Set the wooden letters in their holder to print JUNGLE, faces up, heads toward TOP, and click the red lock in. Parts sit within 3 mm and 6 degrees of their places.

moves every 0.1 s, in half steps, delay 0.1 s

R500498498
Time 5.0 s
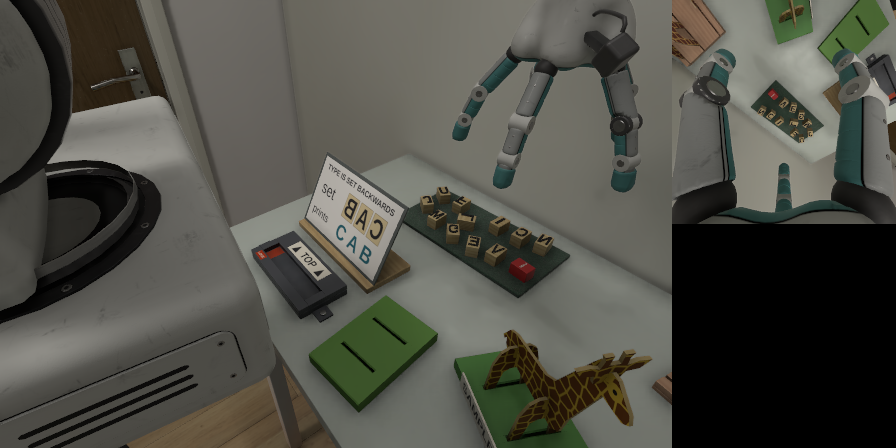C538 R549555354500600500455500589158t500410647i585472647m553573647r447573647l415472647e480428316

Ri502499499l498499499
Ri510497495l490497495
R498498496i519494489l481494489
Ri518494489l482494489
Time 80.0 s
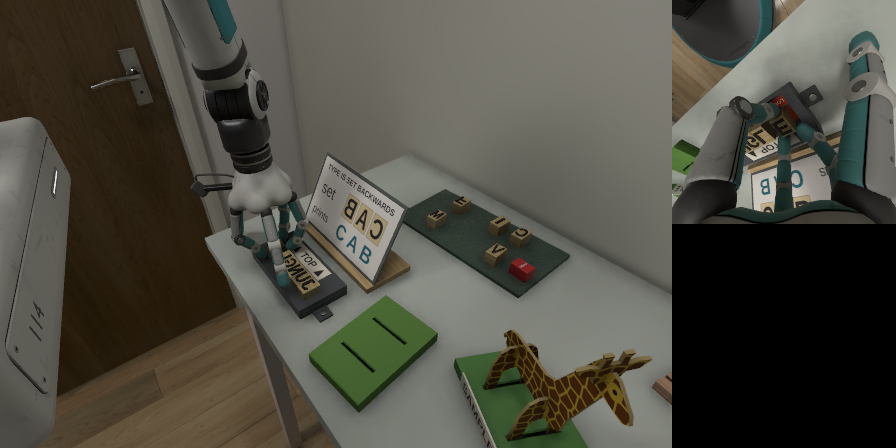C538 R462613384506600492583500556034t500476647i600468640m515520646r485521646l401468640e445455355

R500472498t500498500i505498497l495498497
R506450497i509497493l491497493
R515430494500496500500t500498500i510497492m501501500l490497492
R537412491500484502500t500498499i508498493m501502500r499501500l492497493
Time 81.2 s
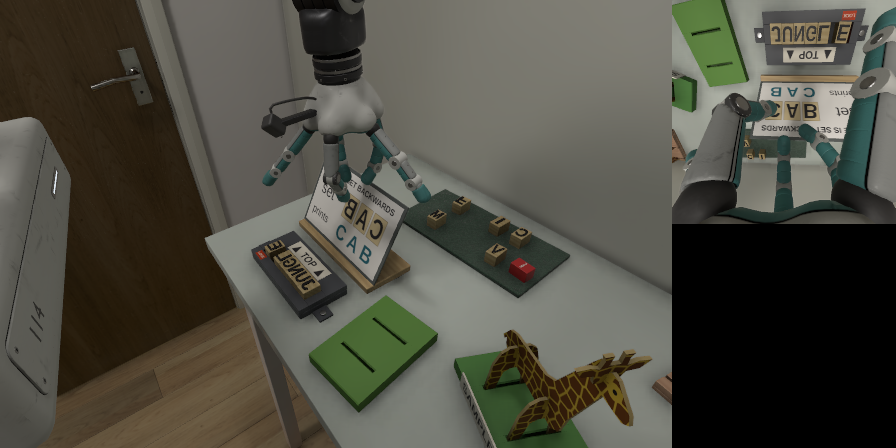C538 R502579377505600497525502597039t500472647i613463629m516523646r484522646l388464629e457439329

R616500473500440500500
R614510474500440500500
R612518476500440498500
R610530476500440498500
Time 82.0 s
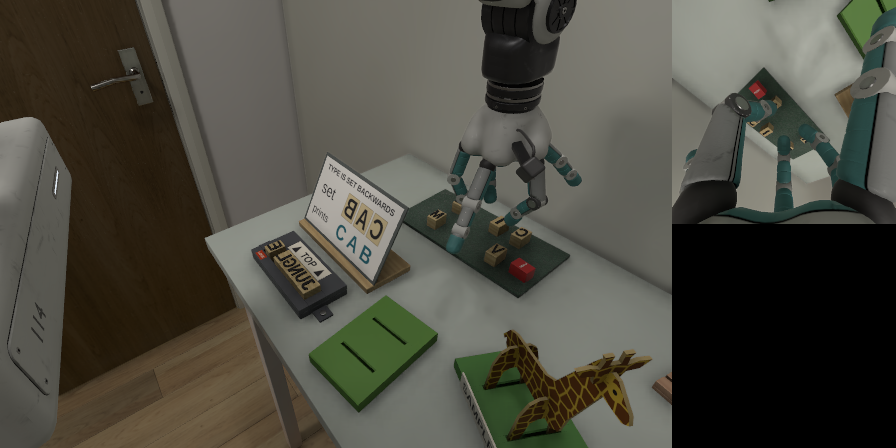C538 R548589368504600501444501583039t500472647i613463629m516523646r484522646l388464629e481457327

R543578491500478498500
R522566495
R508546497502498498500
R502526498
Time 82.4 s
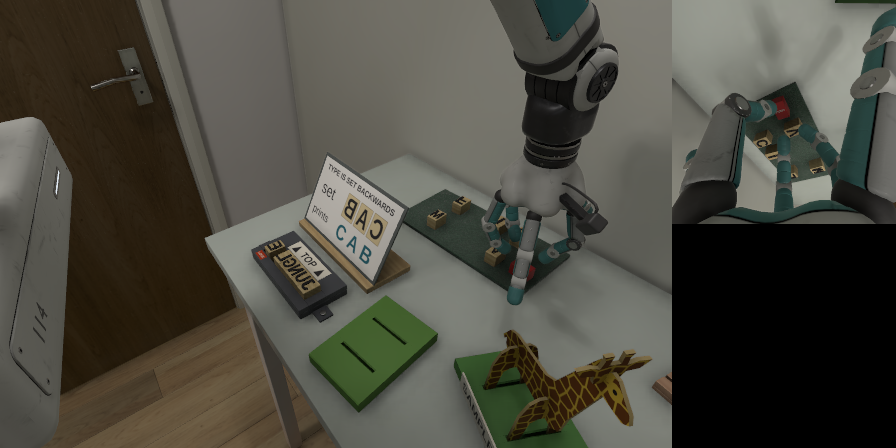C538 R559605365504600502429501571039t500472647i613463629m516523646r484522646l388464629e491473328

R500510498
R498502498
hold
hold
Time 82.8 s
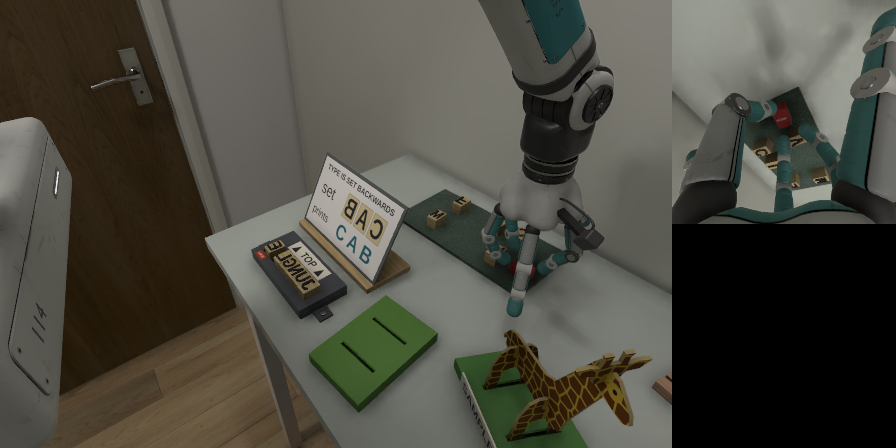C538 R559609365504600503429501571039t500472647i613463629m516523646r484522646l388464629e492475328

hold
R500506498
R500514498
R498518498
R498518498
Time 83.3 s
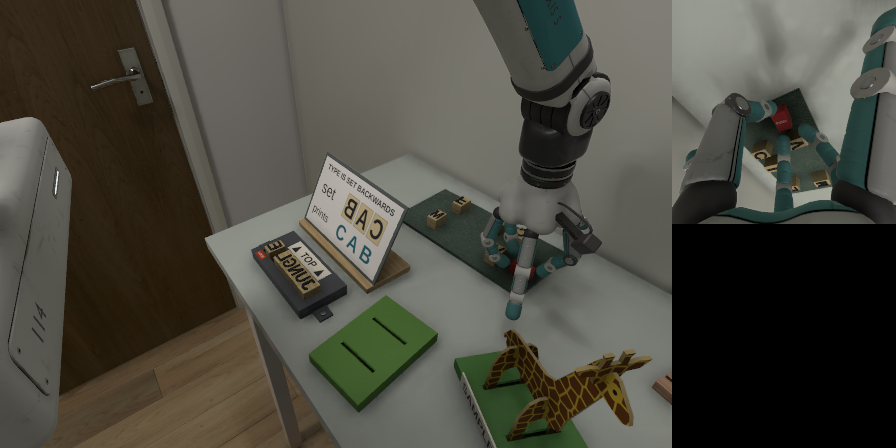C538 R559611366504600503429501571039t500472647i613463629m516523646r484522646l388464629e492477329

R498514498
R500506498
hold
hold
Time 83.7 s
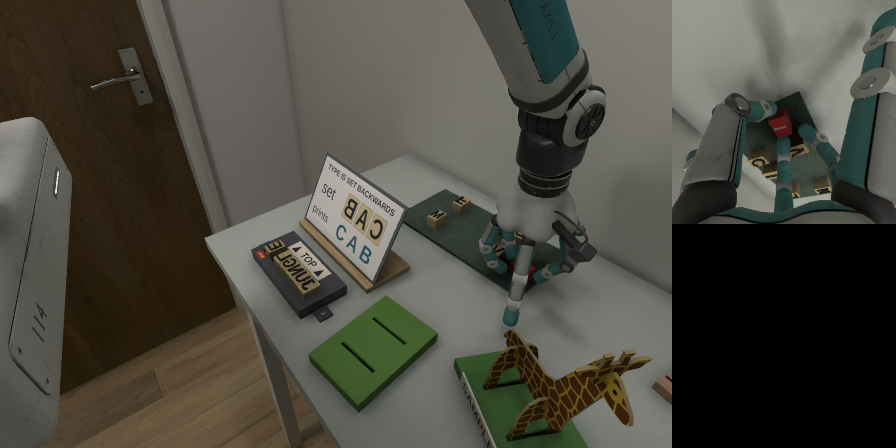C538 R559614366504600503429501571039t500472647i613463629m516523646r484522646l388464629e493479329

Rt500502500m500499500r501499500
Rt500505500m498496500r503497500
Rt500505500
Rt500505500m497496500r503496500
Rt500501500m499499500r501498500
Rt500504498i499500501m499498499r501497499l502500502
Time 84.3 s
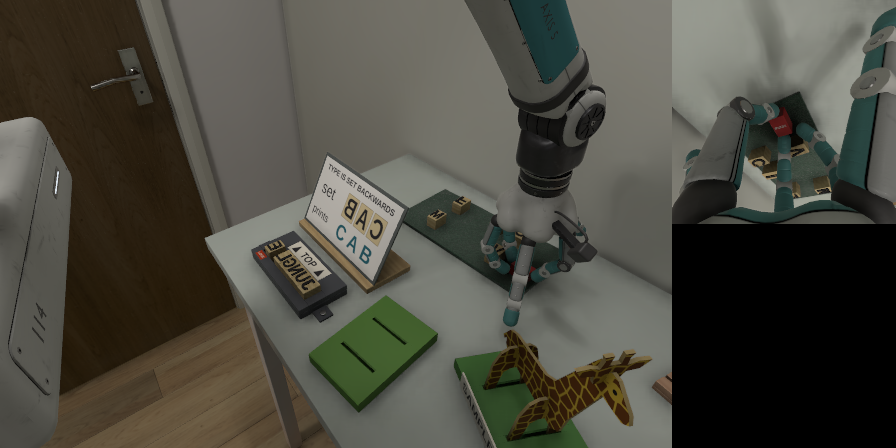C538 R559614366504600503429501571031t500477647i613463629m514519646r486520647l388464629e493479329

Ri497501503m499499499l505502504
R498492498t500505498i495502504m498498499r502496498l506502505
R498484498i495502504l506502505
R500472498t500503499i496501503r503496498l505502504
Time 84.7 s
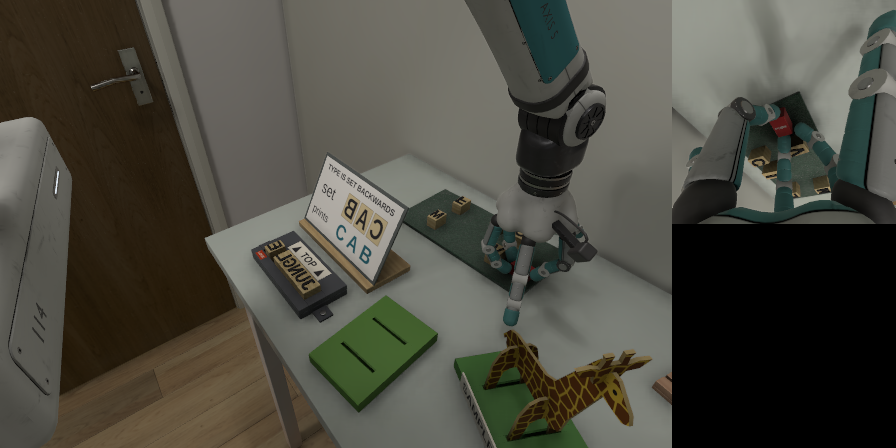C538 R559614366504600503429501571029t500479646i610464632m513518646r486520647l392465633e493479329

R500464496i494502505l505502504
R500468496i494502505l505502504
R500476498
R498486498i499501501r502495498l503501502
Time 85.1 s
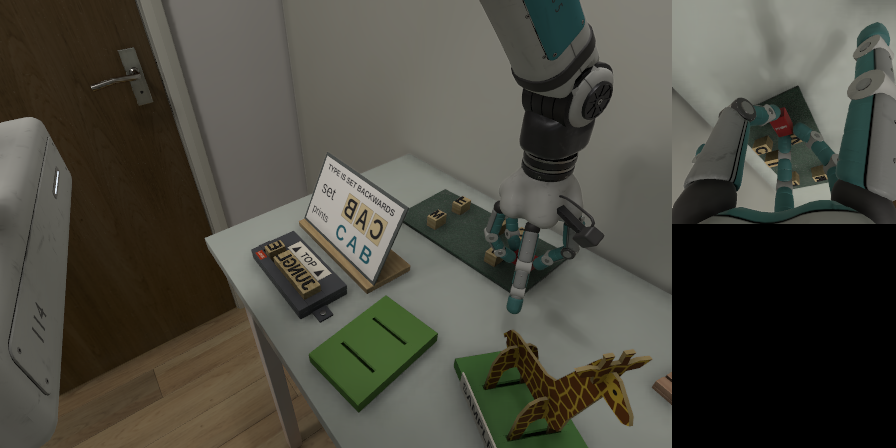C538 R559607366505600503429501571028t500479646i604466637m512517645r487520647l397467637e491474328

R498492498
hold
hold
hold
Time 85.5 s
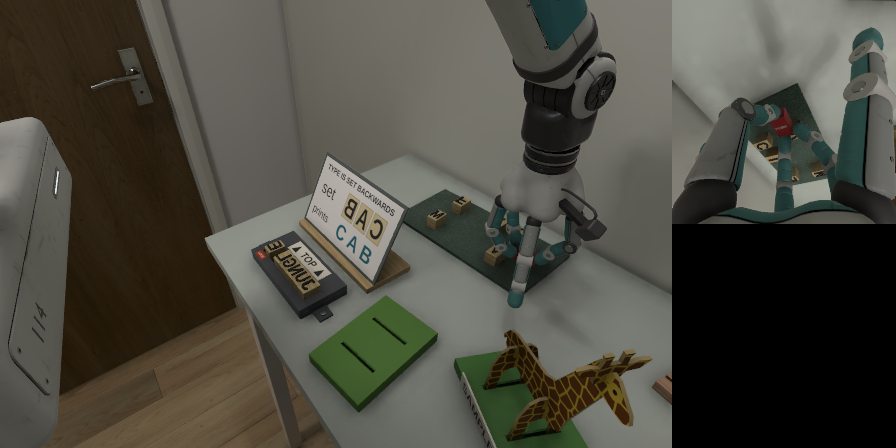C538 R559606366504600503429501571028t500479646i602467638m512516645r487520647l400468640e491473328

R500488498
R496474499
R484444500500502500500
R468418504500508500500
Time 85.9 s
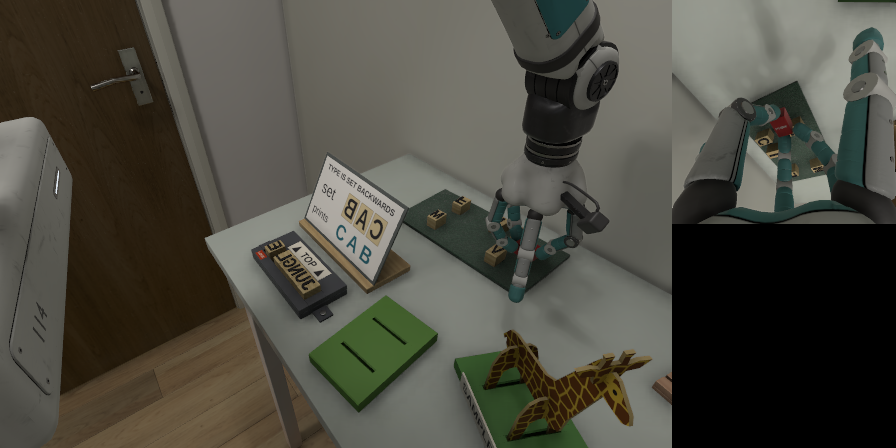C538 R559602366504600503429501571028t500479646i602467638m512516645r487520647l400468640e490471328

R445406511498520502500
R422414518497534504500
R406428524497544504500
R396444523495548505500
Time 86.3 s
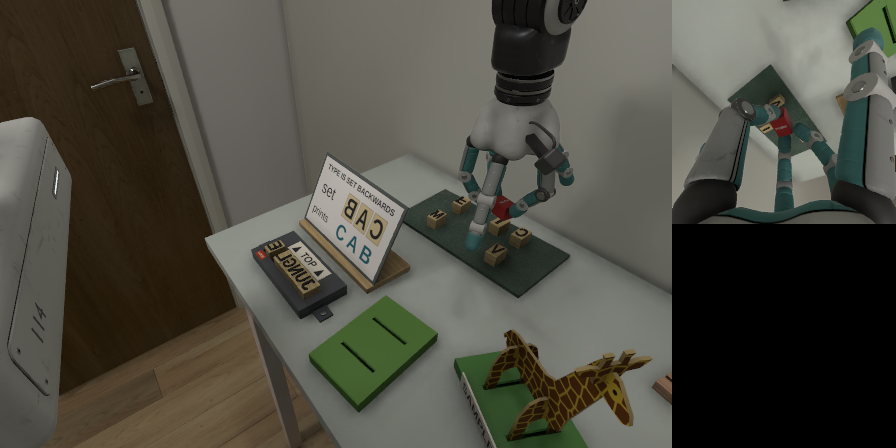C538 R545583369504600500444502583028t500479646i602467638m512516645r487520647l400468640e480456327

R390458524494550503500
R388468526494550503500
R384480527494550503500
R382488527494552503500
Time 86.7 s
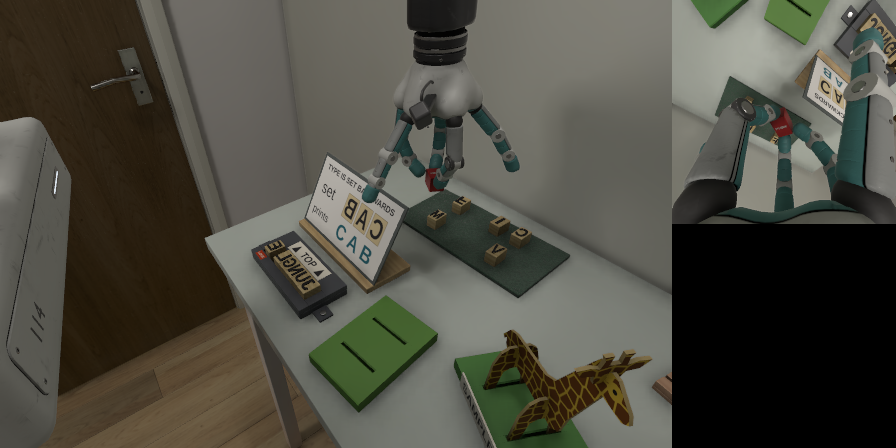C538 R518574376501600495483505598028t500479646i602467638m512516645r487520647l400468640e462442328

R382496527494552503500
R382506527494550503500
R384516527494550501500
R386524526494550501500
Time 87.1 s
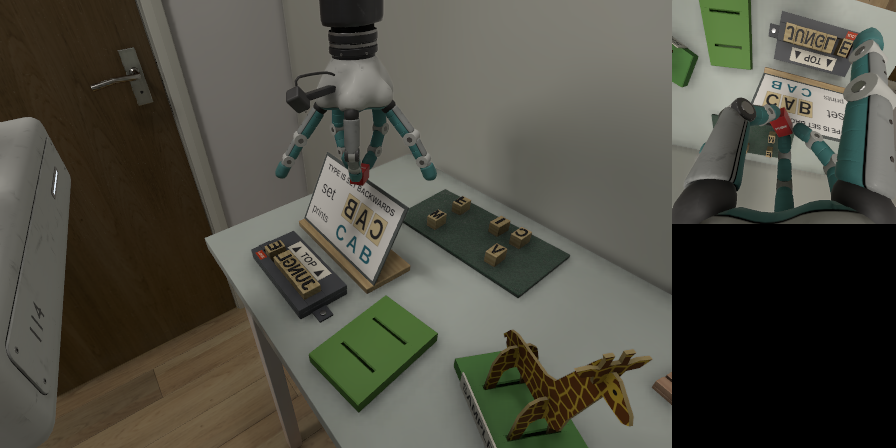C538 R495575381499600491517509598028t500479646i602467638m512516645r487520647l400468640e454439331

R390534526494550499500
R394544523492550499500
R402558520494548499500
R414572519494542499500
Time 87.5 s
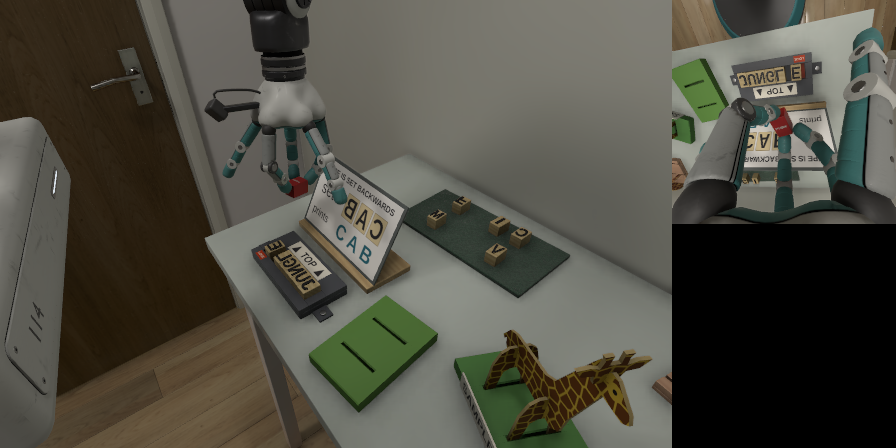C538 R471584387496599486552514584028t500479646i602467638m512516645r487520647l400468640e446440339

R435578514496528499500
R455578510500516500500
R474564503
R490544499
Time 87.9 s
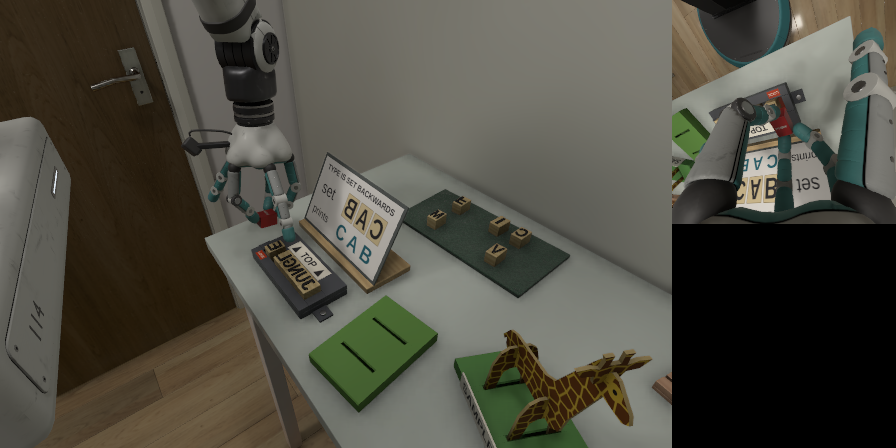C538 R458601390494598484567516572028t500479646i602467638m512516645r487520647l400468640e444450351

R498524498500500500500
R500510496
R500502498
hold
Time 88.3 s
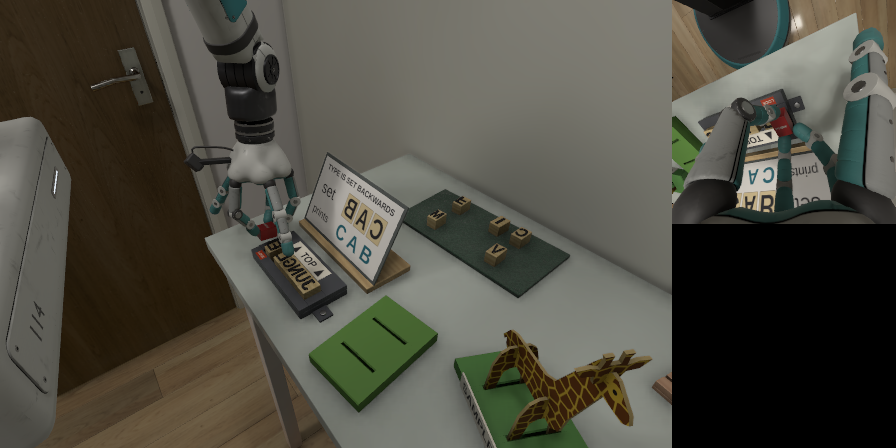C538 R458606390494598484567516572028t500479646i602467638m512516645r487520647l400468640e444455355

hold
R500508496
R499516494
R506514485
R511508478
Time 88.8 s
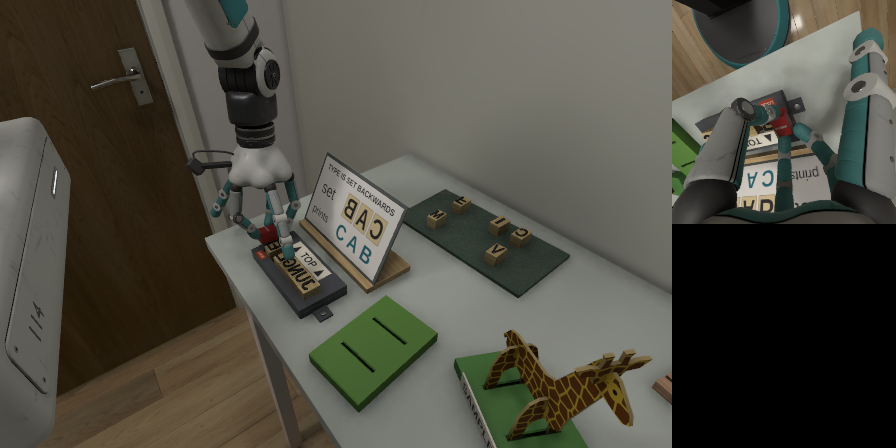C538 R458609390494598484567516572028t500479646i602467638m512516645r487520647l400468640e445456356

R511502478
R508500485
R503502492
R500506496
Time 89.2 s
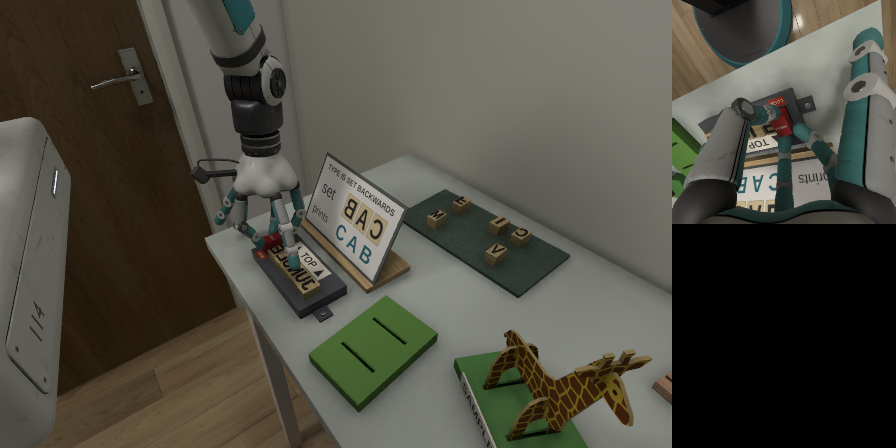C538 R460610387494599484567516572028t500479646i602467638m512516645r487520647l400468640e447456355

R502504500
R504500501503500496500
R500502496508500487500
R493504493513500478500
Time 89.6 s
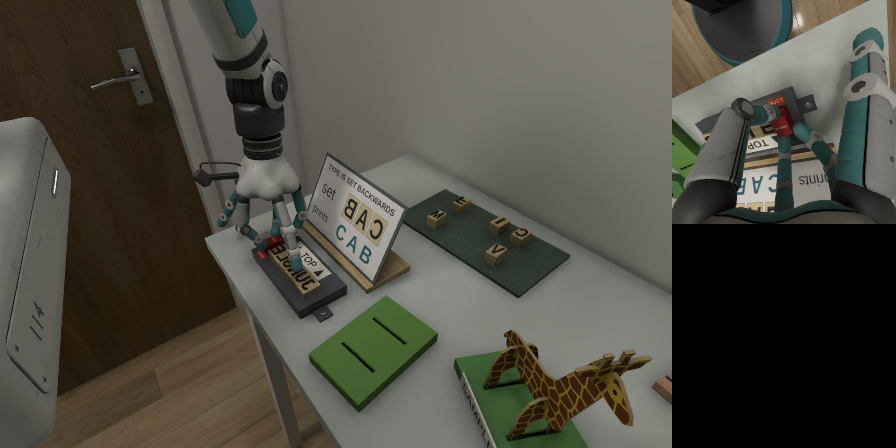C538 R461611387495599484568515572027t500479646i602467638m512516645r487520647l400468640e447457355

R491504495514500480500
R492504497508498487500
hold
R500498496502500498500
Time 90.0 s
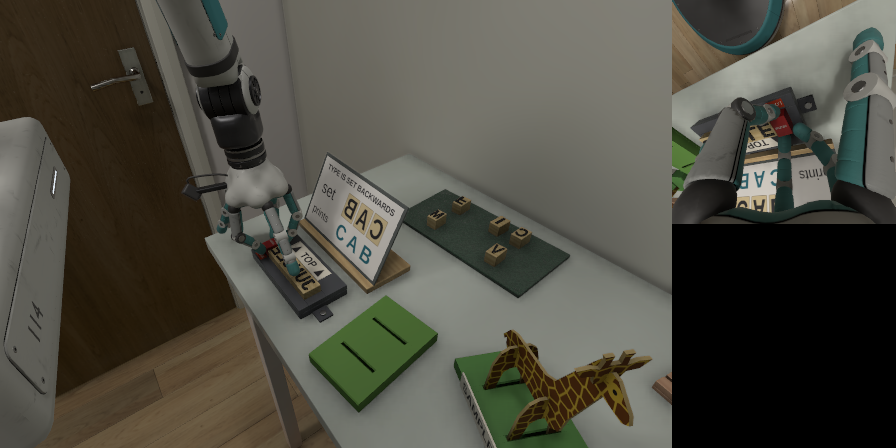C538 R460612386508599493568500573027t500478646i602467638m512516645r487519647l400468640e443455355

R500498496
hold
Rt500502499r501496498
Rt500501500r500499500
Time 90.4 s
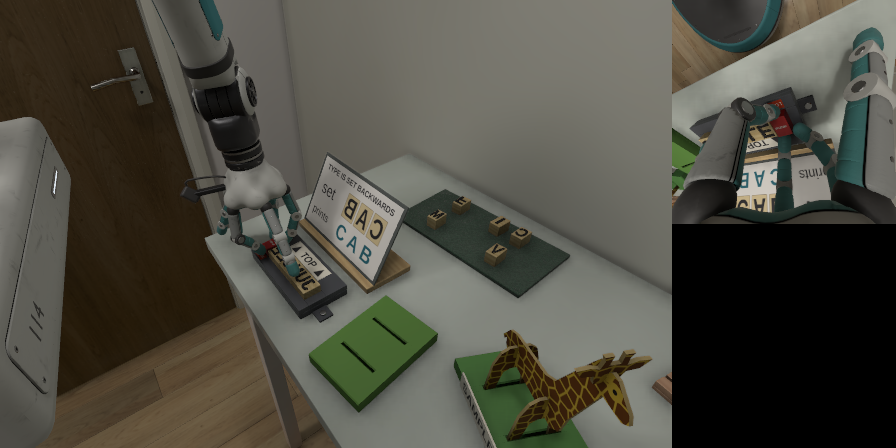C538 R460612386509599493568499573027t500478646i602467638m512516645r487519647l400468640e442455355

Rt500499500r500501500
Rm501501500r500501500
Rt500499500r499501500
Rt500499500m501502500
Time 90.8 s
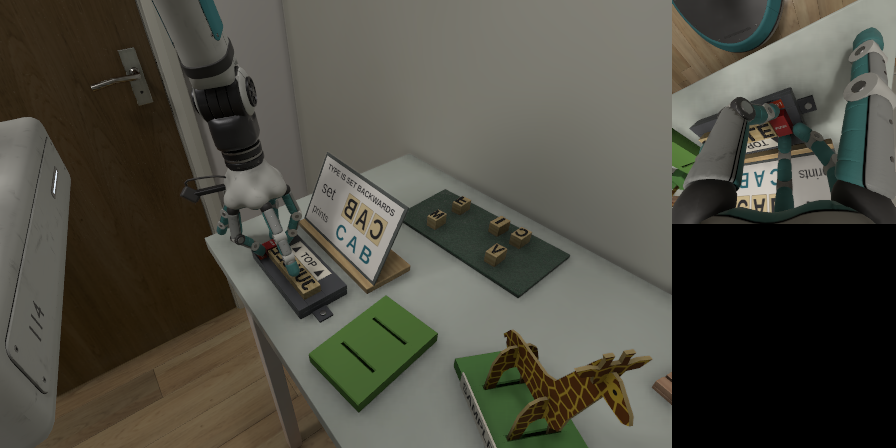C538 R460612386509599493568499573029t500477647i602467638m512517645r487521647l400468640e442455356

Rt500498500r499501500
Ri501500499l498499499
R500496498t500498500i506498495m502502501r499500500l493497495
R500486498i508497493l490497493
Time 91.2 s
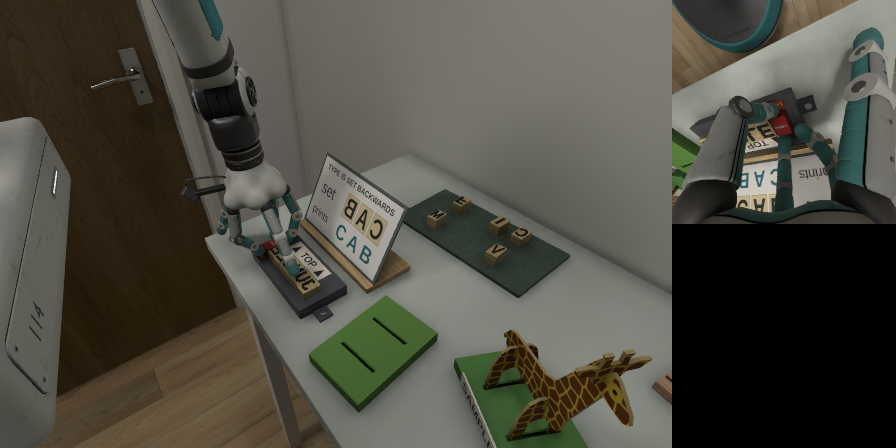C538 R460612386509599493568499573033t500475647i603467638m513518645r485521647l399467639e442454355

R500476496500500502500t500502500i509496492m501501501r501498500l489496491
R499478494505494509500t500505500m498497501r503495500
R501486490510486517500t500505500
R503490492510486515500t500505500m497496500r503495500
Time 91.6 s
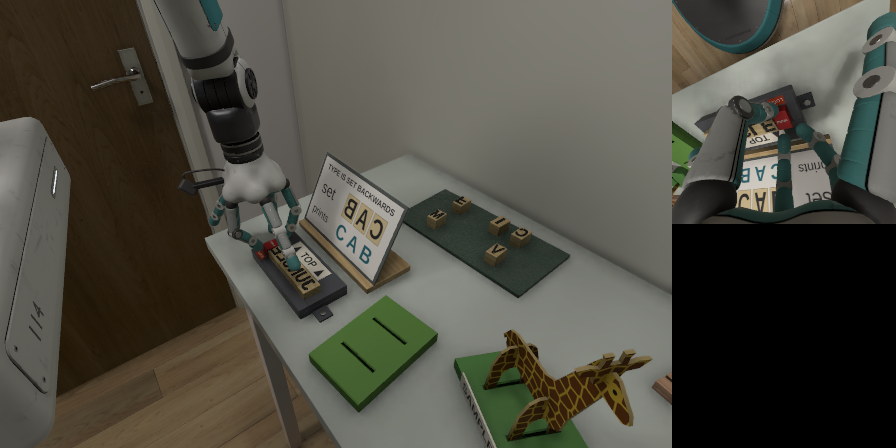C538 R460609386506600495567500574032t500477647i611464631m514519646r486520647l389464631e443452353

Rt500505500m497495500r503495500
R500502498t500505500m497496500r503495500
R500512498t500505500m497496500r504495500
R500518498t500505500m497495500r504495500
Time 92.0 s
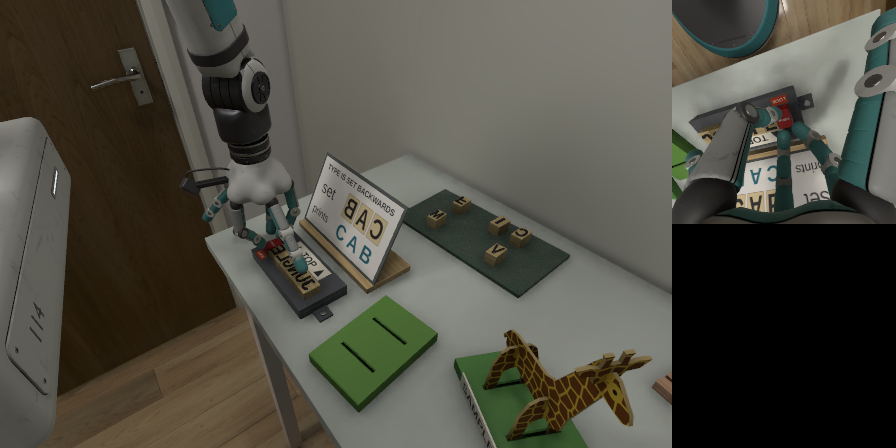C538 R460608385500600499562501578019t500483647i612463629m510514647r489514647l387463629e445451351

R500518496t500506500m497495500r504495500
R497522494t500504500m500500499r504496500
R497532494t500502499r504496500
R497540494
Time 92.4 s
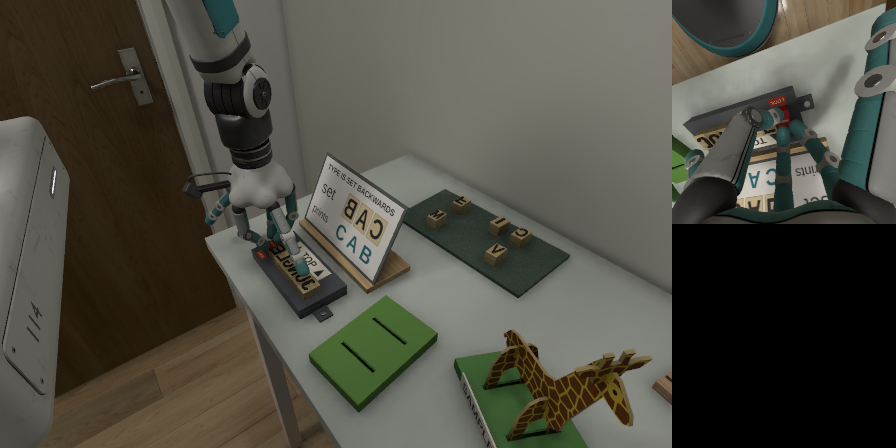C538 R460610386500600500562500578012t500485649i612463629m509511648r492509647l387463629e446452352

Rt500502498r504496501
R495530493r505496501
R495512491r505496502
R493496489498498502500t500507497m499499500r504498500
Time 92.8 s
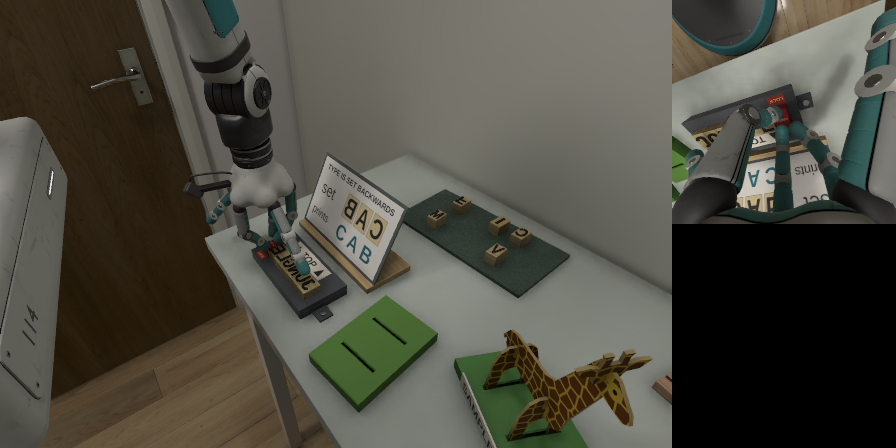C538 R461610386501600500563499578012t500482649i612463629m509512646r493506647l387463629e446452352

R493482491t500510495i497501503m497497498r504498495l502501502
R495466495t500503498m499499499r499503498
R499456492t500488501i499501501m506509501r491514500l501500501
R498450486t500475502i502500498m513518501r483525502l499500499
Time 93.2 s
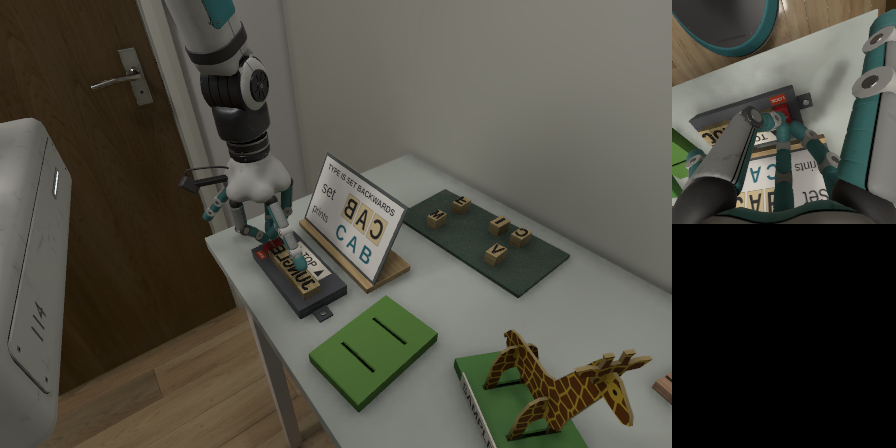C538 R460606386500600499562500578003t500490645i611464631m508511646r496504646l388464630e445449349

R498444480t500473501m515521501r481526501
R496444470t500479500m512517500r486519500
R493452459t500489500r492512499l498499498
R492462451
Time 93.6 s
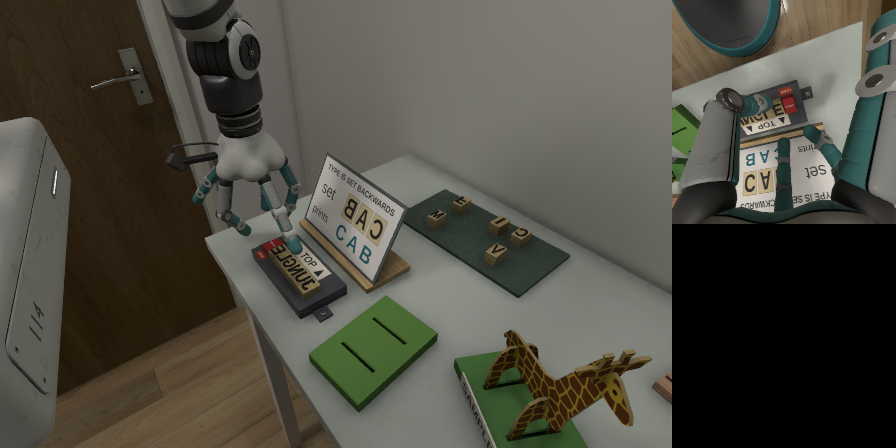C538 R459595382500600500562500579058t500462647i612464629m522530647r479529647l389464631e442440340

R491472447r498503500
R492482451l499500499
R493490461
R495494472
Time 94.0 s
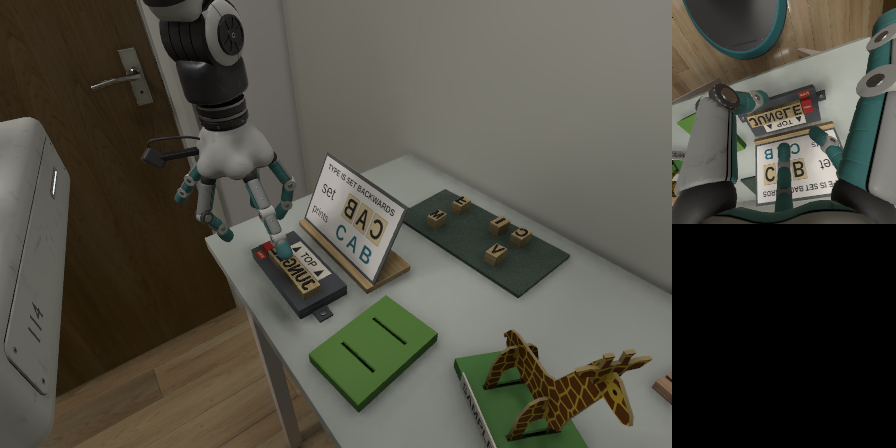C538 R458588371500600500562500579069t500458647i613464629m525534646r475534647l387463629e439434331

R498498484
Rl498499498
hold
R500498498
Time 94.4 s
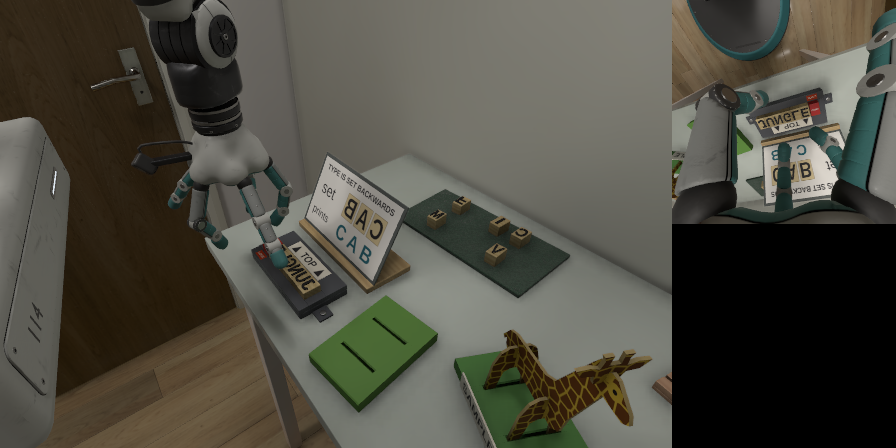C538 R457588367500600500562500579069t500458647i613464629m525535646r475534647l389464631e439432329

Rl499500499
hold
hold
hold
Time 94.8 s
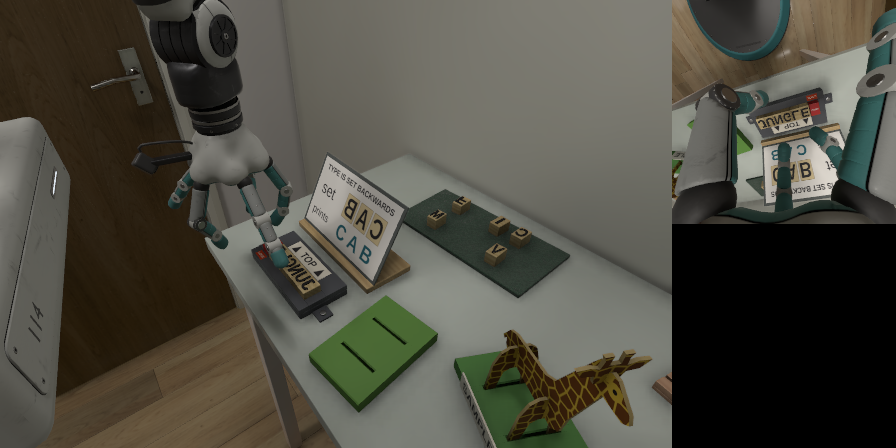C538 R457588367500600499562500579069t500458647i613464629m525535646r475534647l388464630e439432329

hold
hold
hold
hold
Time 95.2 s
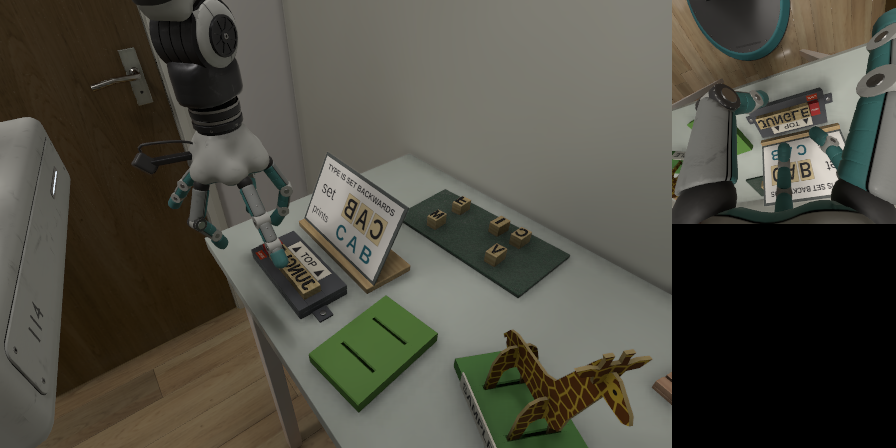C538 R457588367500600499562500579069t500458647i613464629m525535646r475534647l389464631e439432329

done
